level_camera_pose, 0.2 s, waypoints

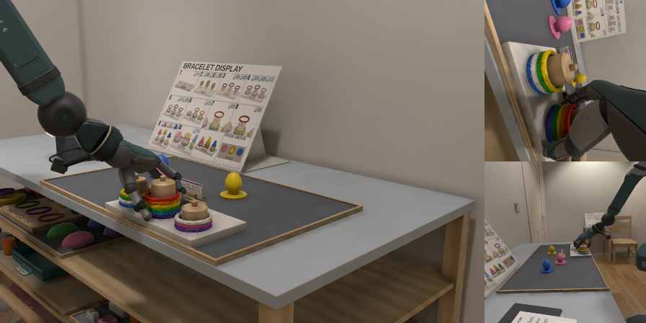R -146 296 915, 48 85 -23, 53 -7 84, 68, tips 15 6 124, 24 88 126, 6 89 125. Base. Camera 1135, 0 23 97, 100 0 0
R464574479548585477553493584068t500500500i500500500m500500500 B500500500

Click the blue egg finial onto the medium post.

R464574479548585477553493584075t500496500i500503500m500503500
